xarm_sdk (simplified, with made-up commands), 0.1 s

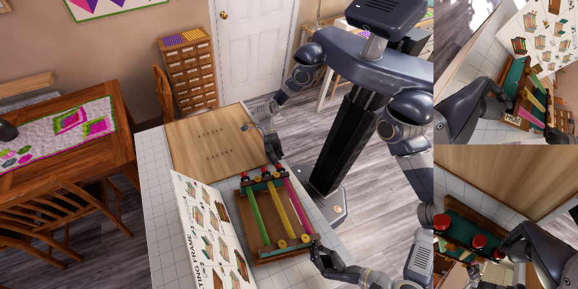R 395 7 944, 32 95 -1, -8 1 -100, 0, tips 15 51 121, 22 44 122, 5 46 122, -10 41 57, -22 41 51. L 491 323 945, -17 -98 -11, -77 7 63, 0, tips 12 -52 118, 21 -40 119, 6 -56 123, -10 -43 56, -22 -42 51. Base. Camera 805 379 1715, -25 -60 -76, -87 49 -10
right.set_servo_cartesian([394.8, 7.1, 943.8, -90.8, 4.7, -18.5])
right.set_gripper_position(0)
right.move_thumb(15.0, 50.6, 120.9)
right.move_index(22.4, 43.8, 122.4)
right.move_middle(5.1, 46.2, 122.2)
right.move_ring(-10.0, 41.1, 56.7)
right.move_little(-21.7, 41.0, 51.4)
left.set_servo_cartesian([490.8, 322.5, 944.5, 99.5, -50.0, -17.1])
left.set_gripper_position(0)
left.move_thumb(12.2, -52.3, 118.3)
left.move_index(20.6, -40.1, 119.0)
left.move_middle(6.4, -55.7, 122.6)
left.move_ring(-9.8, -43.4, 56.3)
left.move_little(-21.6, -41.9, 51.3)
base.move(0.0, 0.0, 0.0)

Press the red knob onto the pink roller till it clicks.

right.set_servo_cartesian([392.9, 21.3, 945.5, -90.0, 4.9, -17.3])
right.move_thumb(22.1, 85.5, 95.9)
right.move_index(17.8, 29.2, 114.4)
right.move_middle(3.7, 29.6, 111.0)
right.move_ring(-10.6, 41.6, 56.3)
right.move_little(-21.5, 41.5, 50.8)
left.set_servo_cartesian([485.1, 303.5, 945.8, 98.1, -50.1, -18.1])
left.move_thumb(20.7, -81.8, 98.0)
left.move_index(18.1, -31.4, 113.9)
left.move_middle(4.1, -35.3, 112.2)
left.move_ring(-10.0, -42.7, 56.4)
left.move_little(-21.6, -41.7, 51.9)
base.move(0.1, 0.1, 0.0)
